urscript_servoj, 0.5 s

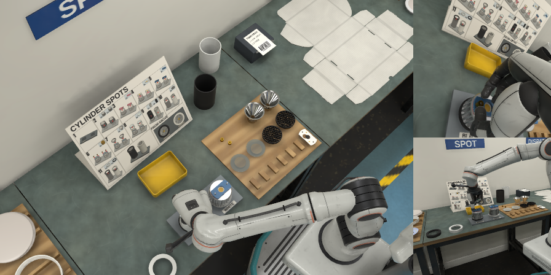R joints -51 11 98 -62 81 68, 506 352 90, -2 -1 -100, 89 -45 -1, 8, tips 24 46 155, 25 88 157, 9 62 105, -14 57 94, -30 56 85. Torso joints 325. Base. Camera 214 678 1566, 26 -36 -89, -76 -65 4
servoj([-0.8864, 0.1918, 1.7023, -1.0771, 1.4112, 1.1851])
rq_move(241)
set_thumb([0.024, 0.046, 0.155])
set_index([0.025, 0.088, 0.157])
set_middle([0.009, 0.062, 0.105])
set_ring([-0.014, 0.057, 0.094])
set_little([-0.030, 0.056, 0.085])
set_torso([0.325])
set_base([0.000, 0.000, 0.0000])

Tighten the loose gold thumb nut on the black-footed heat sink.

servoj([-0.7376, 0.0092, 1.9199, -0.6606, 0.7915, 0.5572])
rq_move(242)
set_thumb([0.024, 0.045, 0.155])
set_middle([0.009, 0.062, 0.104])
set_base([0.000, 0.000, 0.0001])
